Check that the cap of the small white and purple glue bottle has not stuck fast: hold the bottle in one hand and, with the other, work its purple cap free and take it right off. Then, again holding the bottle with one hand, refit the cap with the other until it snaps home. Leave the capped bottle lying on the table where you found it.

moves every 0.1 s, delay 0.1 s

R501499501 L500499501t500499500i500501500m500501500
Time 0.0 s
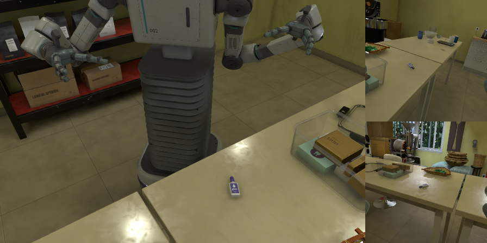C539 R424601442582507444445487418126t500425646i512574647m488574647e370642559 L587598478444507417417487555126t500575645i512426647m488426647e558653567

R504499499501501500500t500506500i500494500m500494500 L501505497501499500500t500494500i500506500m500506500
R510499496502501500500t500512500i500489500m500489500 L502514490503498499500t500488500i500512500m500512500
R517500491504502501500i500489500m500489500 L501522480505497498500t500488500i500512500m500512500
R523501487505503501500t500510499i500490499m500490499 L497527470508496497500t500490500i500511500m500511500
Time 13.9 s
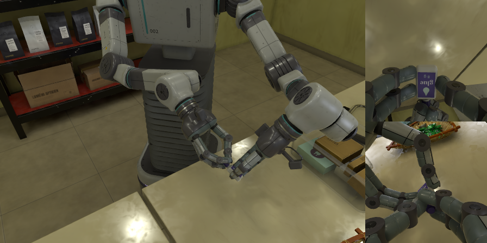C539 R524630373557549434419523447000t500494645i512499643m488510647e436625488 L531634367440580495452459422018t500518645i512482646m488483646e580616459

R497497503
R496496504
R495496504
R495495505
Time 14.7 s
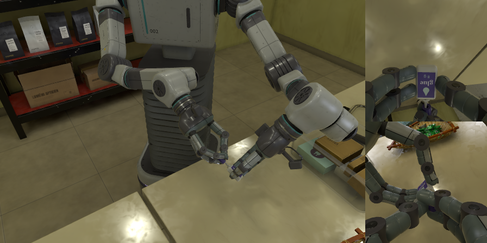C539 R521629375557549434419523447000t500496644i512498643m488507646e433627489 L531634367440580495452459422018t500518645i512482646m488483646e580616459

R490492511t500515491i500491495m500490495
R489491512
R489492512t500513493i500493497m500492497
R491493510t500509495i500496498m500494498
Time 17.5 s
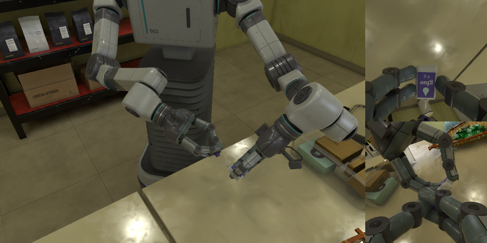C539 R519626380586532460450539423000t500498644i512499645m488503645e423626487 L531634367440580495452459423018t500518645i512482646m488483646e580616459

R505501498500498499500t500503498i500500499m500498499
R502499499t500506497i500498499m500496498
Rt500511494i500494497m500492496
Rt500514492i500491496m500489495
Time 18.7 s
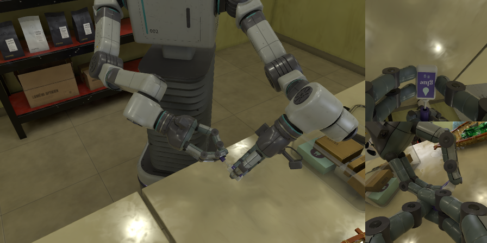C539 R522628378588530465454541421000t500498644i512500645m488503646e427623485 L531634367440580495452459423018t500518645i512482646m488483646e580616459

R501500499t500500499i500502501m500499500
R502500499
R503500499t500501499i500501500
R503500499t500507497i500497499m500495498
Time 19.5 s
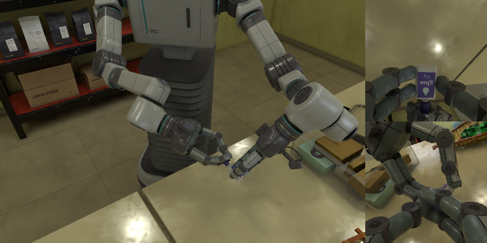C539 R524630376588530465454541421000t500498644i512500645m488502646e430620484 L531634367440580495452459423018t500518645i512482646m488483646e580616459

Rt500498500m500501500
Rt500499500
hold
Rt500499500i500504502
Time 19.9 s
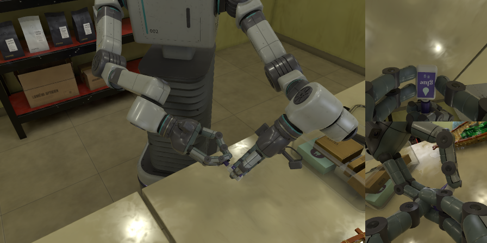C539 R524630376588530464454541421000t500496644i512500644m488503646e430620484 L531634367440580495452459423018t500518645i512482646m488483646e580616459

R500499501
R501499500t500498500
R502499499i500505502
R502500499t500498500
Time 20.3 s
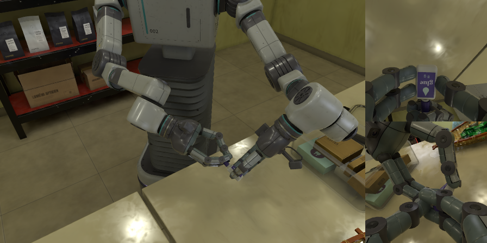C539 R525630376588530464454541421000t500496644i512500644m488503646e430620484 L531634367440580495452459423018t500518645i512482646m488483646e580616459

Rt500498500
Rt500498500i500506502
hold
Rt500497500i500506502
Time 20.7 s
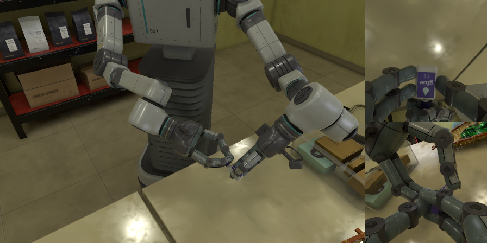C539 R525630375588530465454541421000t500495643i512501644m488503645e431619483 L531634367440580495452459423018t500518645i512482646m488483646e580616459

hold
Rt500495501i500508503m500504501
Rt500489501i500513502m500510501
Rt500484501i500517502m500515501
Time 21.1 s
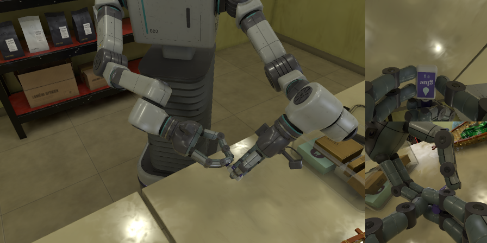C539 R525630375588530465454541421000t500493643i512504645m488504646e431619484 L531634367440580495452459423018t500518645i512482646m488483646e580616459

R498498501t500486501i500515501m500515501
R498498501t500492501i500512501m500513502
Rt500498501m500510502
R499498502m500509501 L499498502
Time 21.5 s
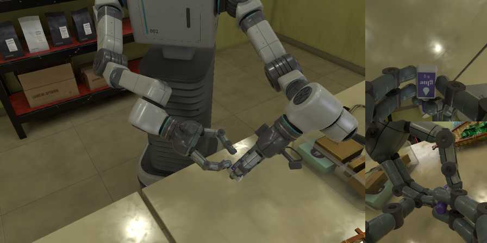C539 R525630375589530465454541421021t500478645i512516646m488515646e431619484 L531634367440580495452459422018t500518645i512482646m488483646e580616459

Rt500502500
Rt500502500m500508501
Rm500507502
Ri500504501
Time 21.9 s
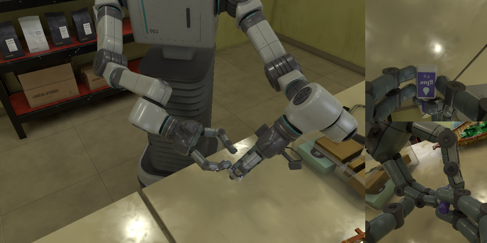C539 R526630376588530465454541421022t500479645i512519646m488518646e431620484 L531634367440580495452459422018t500518645i512482646m488483646e580616459

Rt500501500i500503501
R498499500t500499500i500505501m500508502
hold
hold
R497498500m500509502
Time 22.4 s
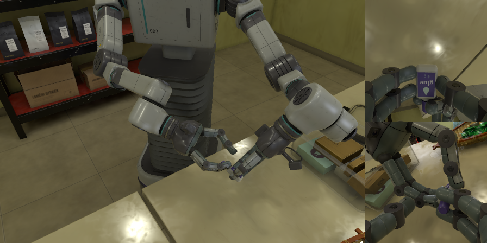C539 R525630375589530465454541421023t500479645i512519646m488519646e431620484 L531634366440580495452459422018t500518645i512482646m488483646e580616459

R495498500
R495499499i500505502m500509503
R495499499
R496499499
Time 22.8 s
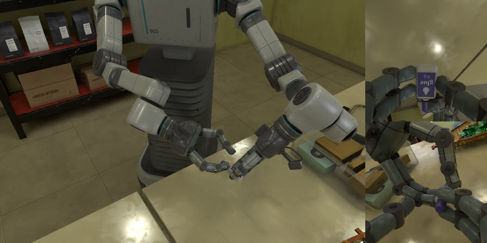C539 R524630375589530465454541421025t500479645i512520646m488521647e431620484 L531634367440580495452459422018t500518645i512482646m488483646e580616459

R496499499i500504501
R497498500m500496499
R496498500m500494498
R496499500m500493498
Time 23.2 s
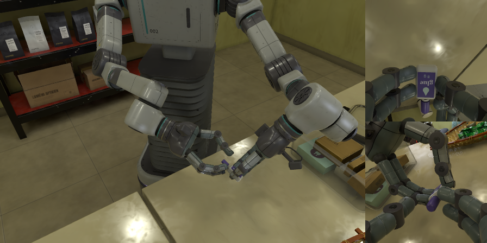C539 R523630374588530464454541421027t500479645i512521647m488525648e430619483 L531634367440580495452459423018t500518645i512482646m488483646e580616459

R496499500i500501500m500496499
R497498501i500497499
R497498501
R497498502
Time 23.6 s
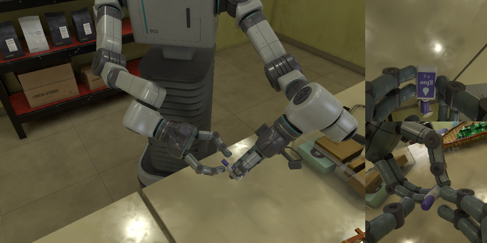C539 R522631373588530464454541421026t500479645i512522647m488520647e430619483 L531634367440580495452459423018t500518645i512482646m488483646e580616459

Ri500498500
Ri500499500
hold
hold
R497498502500502501500
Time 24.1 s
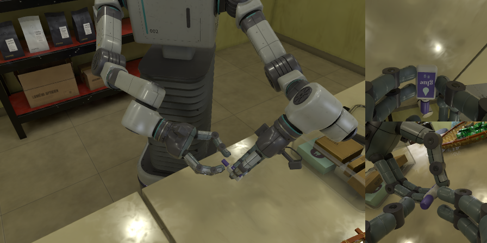C539 R521631373588530464454541421025t500479645i512520647m488520647e430619483 L531634367440580495452459423018t500518645i512482646m488483646e580616459

R494497504500505503500
R491496505500509506500
R490495506500512508500
R492495504500514508500
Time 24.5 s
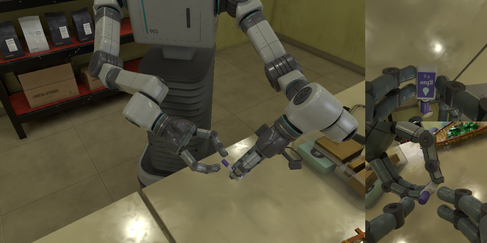C539 R519630374583536457444538426025t500479645i512520647m488520647e427622485 L531634367440580495452459423018t500518645i512482646m488483646e580616459

R494497503500515508500
R495498501500514508500
R495499500500513507500
R496498500500511506500e507500500
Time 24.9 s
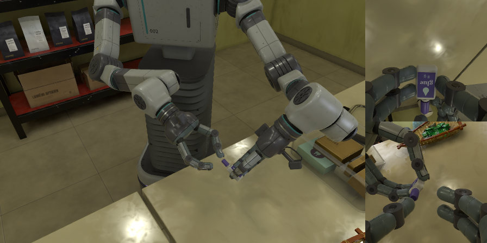C539 R516630374567545441427531439025t500479645i512520647m488520647e425626488 L531634367440580495452459423018t500518645i512482646m488483646e580616459

R497499501500508505500
hold
R499498501500502501500
hold
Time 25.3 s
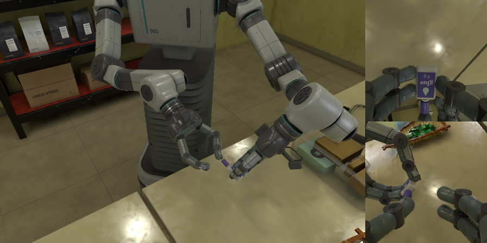C539 R515630374559549435420526447025t500479645i512520647m488520647e427627488 L531634367440580495452459423018t500518645i512482646m488483646e580616459

hold
R501500502
R503501501499499500500
R503501499
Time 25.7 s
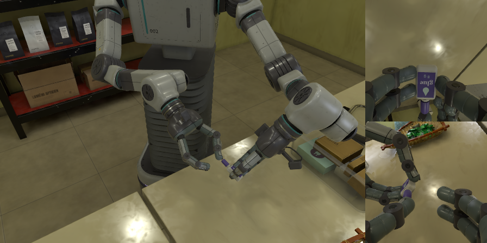C539 R515631374558549435419526447025t500479645i512520647m488520647e427627488 L531634367440580495452459423018t500518645i512482646m488483646e580616459

R503501498
R504501497t500500501
R505501497
R504502497t500498502
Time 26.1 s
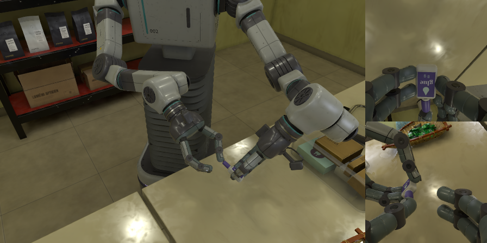C539 R516631372559548435420526446022t500481644i512520647m488520647e429626488 L531635366440580495452459422018t500518645i512482646m488483646e580616459

R503502497t500496502
R503501497t500495503
Rt500494503
Rt500493503
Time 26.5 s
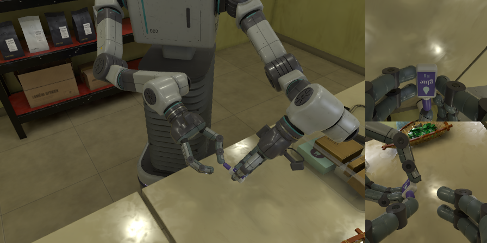C539 R517632372559548435420526446020t500483644i512520647m488520647e429626487 L532635366441580494452459422018t500518645i512482646m488483646e580616459

R502501499500501500500t500492503
Rt500491504
R503501498t500491504
Rt500491504
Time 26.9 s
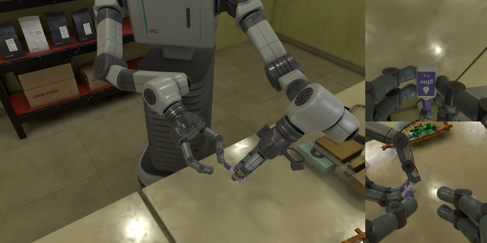C539 R517632372559548435420526446022t500482645i512520647m488520647e429626488 L532635366441580494452459422018t500518645i512482646m488483646e580616459

Rt500491503
R502500499t500488503i500502500m500502500
R499498503t500486503i500503500m500503500
R494495508
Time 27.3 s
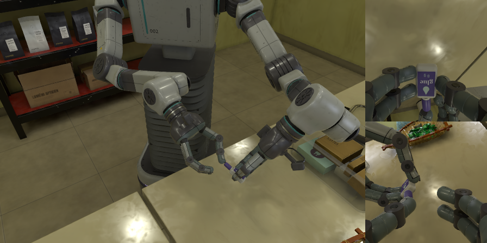C539 R517631372559548435420526446025t500479645i512521647m488521647e429626488 L532635366441580494452459422018t500518645i512482646m488483646e580616459

R485490515t500488502
R476483523
R468477528t500504498e469510509 L499499502499503497500
R466473530t500508498e467508509 L499500501497507494500
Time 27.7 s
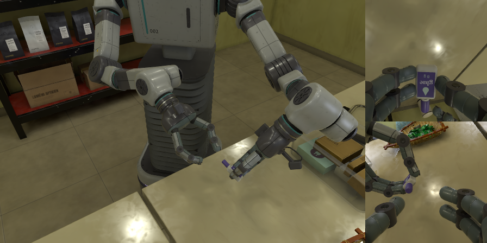C539 R509627379559548435419526447040t500466648i512523647m488523647e424630490 L531634367440580495451459423018t500518645i512482646m488483646e580616459

R466470530t500509498e469505509 L499501501496511492500
R468470530e472503508 L499503501495513490500
R471472527 L499503501494514488500
R475476523 L498503501494515488500
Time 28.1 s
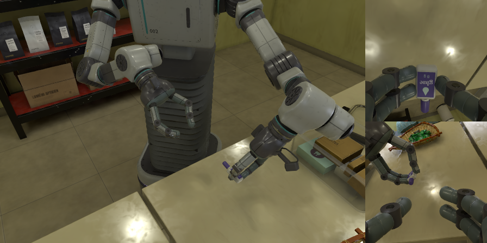C539 R496615391558548435419526447031t500475646i512523647m488523647e410633495 L531636367451587499434462435018t500518645i512482646m488483646e579612457

R481481517 L499502501494515488500
R488487512 L499503501494515488500
R494493506 L499503501494515488500
R498497503 L498504502495515488500
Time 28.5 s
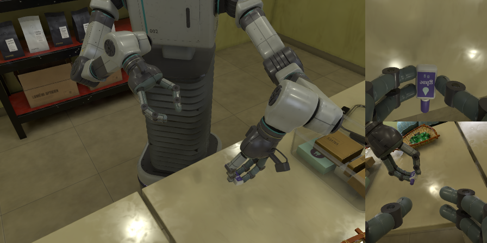C539 R489609397558548435419526447030t500476646i512523647m488523647e403633497 L531638367467594500416470455018t500518645i512482646m488483646e577608454

L498503502495514489500
L498505502495514489500
L498506501496515489500
R499498502 L498507501497515488500
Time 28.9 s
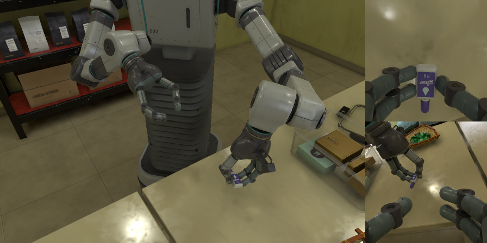C539 R489609397558548435419526447030t500476646i512523647m488523647e403633497 L531642367485599499404485479018t500518645i512482646m488483646e575605452

L498510502499513489500
L498513502502511491500
L499513501503508494500
L499511501503505496500
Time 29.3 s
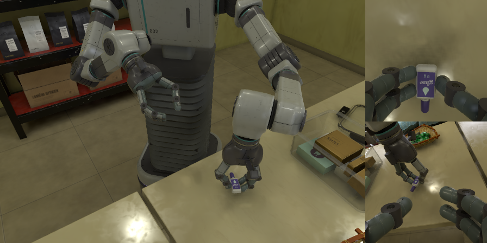C539 R489609397558548435419526447030t500476646i512523647m488523647e403633497 L530647367497600502400497494018t500518645i512482646m488483646e572604451

L499507501502503498500
L499503501
hold
hold
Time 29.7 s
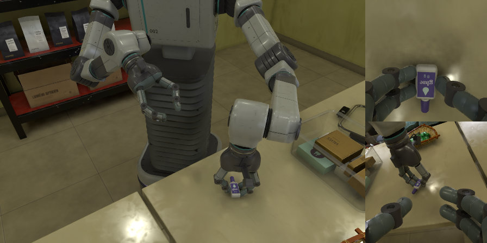C539 R489609397558548435419526447030t500476646i512523647m488523647e403633497 L531650366500600504400500498018t500518645i512482646m488483646e570603450

hold
L499498502t500484493i500511496m500511496
Lt500495498i500504499m500504499
Lt500501500i500499500m500499500
Lt500501500i500499500m500499500
Lt500502500i500498500m500498500
Lt500502500i500498500m500498500
Lt500503500i500497500m500497500
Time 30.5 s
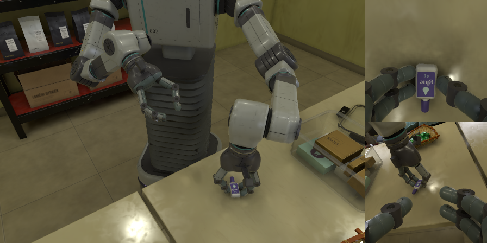C539 R489609397558548435419526447030t500476646i512523647m488523647e403633497 L530650366499600504400500497023t500520645i512480646m488481646e570603450

Lt500503500
Lm500498500
Lt500502500
Lt500503500i500497500m500497500
L500492502498500500500t500508500i500492500m500492500
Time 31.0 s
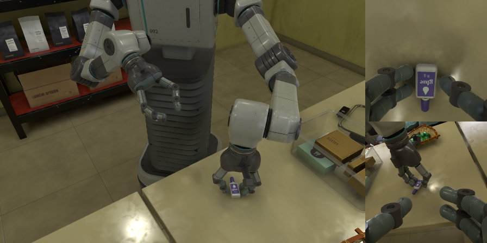C539 R489609397558548435419526447030t500476646i512523647m488523647e403633497 L531650366499600504400500497030t500524646i512477646m488477646e570603450

L500485503496500500500t500513500i500487500m500486500
L500476507492500501500t500513500i500487500m500487500
L500470512488500501500e522509510
L502468517485500502500m500495500e529512515
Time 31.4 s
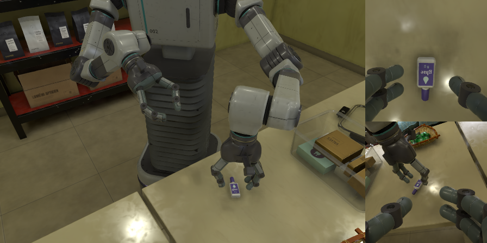C539 R489609397559548435419526447030t500476646i512523647m488523647e403633497 L531643368499600496400499498054t500536646i512465646m488465646e574604451

L502469522483500502500e532512518
L503471524483500502500
L502472524483500502500
L502473524483500502500
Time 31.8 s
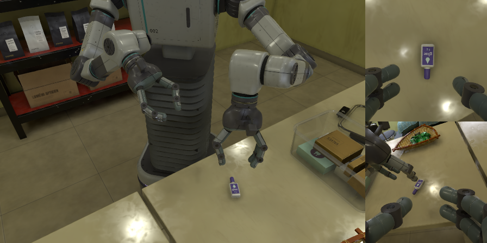C539 R489609397559548435419526447030t500476646i512523647m488523647e403633497 L532631376496596471400496498060t500539646i512463646m488462646e589609459

L501475524484500502500
L501477521486500502500
L501480519487500502500
L501485514491500501500
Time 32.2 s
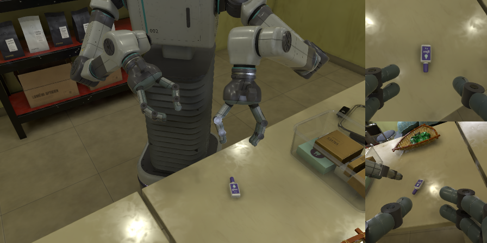C539 R489609397559548435419526447030t500476646i512523647m488523647e403633497 L533621384494586450400493499060t500539646i512463646m488462646e601609468

L500490509494500501500
L500494505
L500497502499500500500
hold
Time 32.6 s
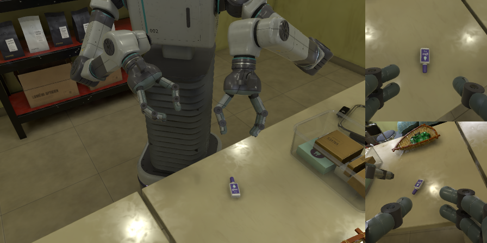C539 R489609397559548435419526447030t500476646i512523647m488523647e403633497 L533618387493582443400491500060t500539646i512462646m488462646e606608472

hold
L499498502
hold
hold
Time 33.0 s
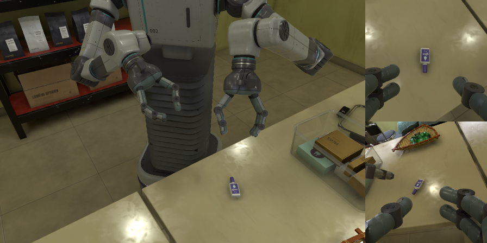C539 R489609397558548435419526447030t500476646i512523647m488523647e403633497 L533618387493582443400491500060t500539646i512463646m488462646e606608472

hold
hold
hold
hold
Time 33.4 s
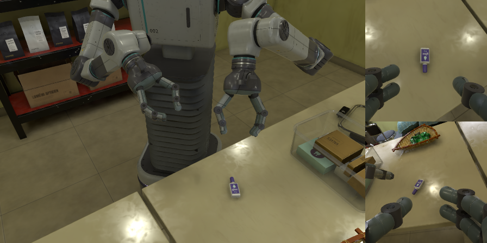C539 R489609397558548435419526447030t500476646i512523647m488523647e403633497 L533618387493582443400491500060t500539646i512463646m488462646e606608472

done
